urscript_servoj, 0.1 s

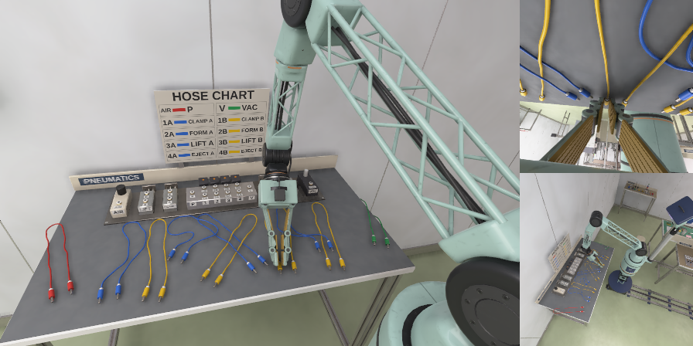R joints 79 58 114 19 57 3, 202 -413 29, 14 76 -64, -99 17 -1, 12. Torso joints 238. Base. Camera 434 107 721, -23 -80 -56, -97 25 5
servoj([1.3838, 1.0206, 1.9966, 0.3325, 0.9912, 0.0460])
rq_move(238)
set_torso([0.238])
set_base([0.000, 0.000, 0.0000])

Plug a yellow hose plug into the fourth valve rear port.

servoj([1.3826, 1.0046, 2.0114, 0.3345, 0.9745, 0.0437])
rq_move(255)
